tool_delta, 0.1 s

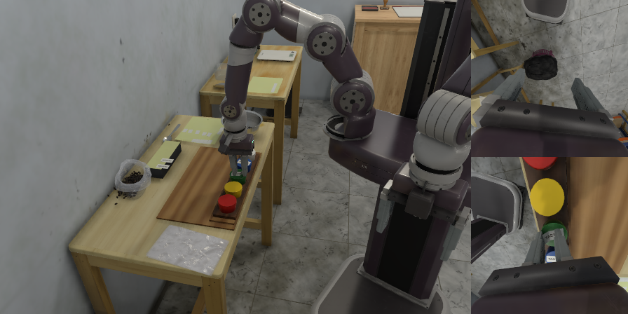R -15 692 966, 5 100 -1, -97 6 22, 22. L 280 475 456, 0 100 0, 77 0 -63, 94. Base. Camera 755, -2 55 83, 100 4 0

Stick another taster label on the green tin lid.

R500497504500500500500 L500500500 B500500500
